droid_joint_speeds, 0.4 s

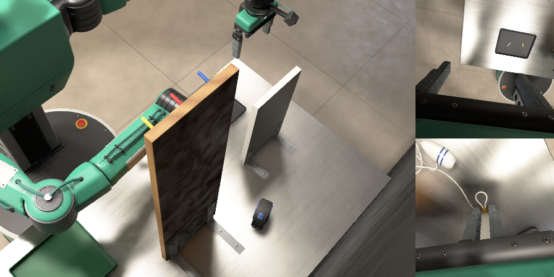R joints 85 -13 -93 81 80 -81 37, 463 257 14, 7 11 -99, -85 53 0, 14. L joints 88 83 -62 107 98 -115 26, 449 518 232, 0 0 -100, 0 -100 0, 110. Torso joints 474. Camera 919 -198 1226, -31 37 -88, 72 69 4

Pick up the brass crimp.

[0.01, 0.00, 0.00, 0.00, 0.00, 0.00, 0.00, 1.00, 0.00, 0.00, 0.00, 0.00, 0.00, 0.00, 0.00, 0.00, 0.000]
